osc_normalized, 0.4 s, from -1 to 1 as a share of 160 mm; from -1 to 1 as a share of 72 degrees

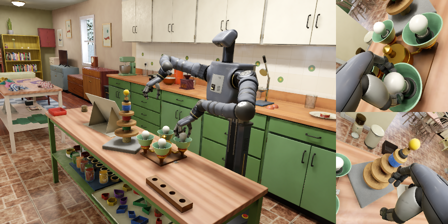R 498 -189 330, 0 0 -100, 99 -10 0, 55, tips 14 12 124, 24 82 125, 6 82 125, -10 40 66, -22 39 60. L 405 90 142, 0 0 -100, -90 44 0, 42, tips 15 -17 124, 24 -74 126, 6 -74 125, -9 -40 64, -21 -39 58. Base. Camera 1110 1330 663, -42 -87 -26, -90 43 3

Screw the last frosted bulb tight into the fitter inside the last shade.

[0.000, 0.000, 0.000, 0.000, 0.000, 0.000, -0.15, 0.000, 0.000, 0.000, 0.000, 0.000, 0.000, 0.000, 0.000, 0.000, 0.000, 0.000, 0.000, 0.000, 0.000, 0.000, -0.003, 0.000, -0.008, 0.000, 0.002, -0.490, 0.46, 0.000, -0.006, -0.001, -0.005, 0.013, -0.002, 0.000, 0.013, -0.003, -0.003, 0.000, -0.019, 0.004, -0.005, -0.016, 0.000, 0.000, 0.000]
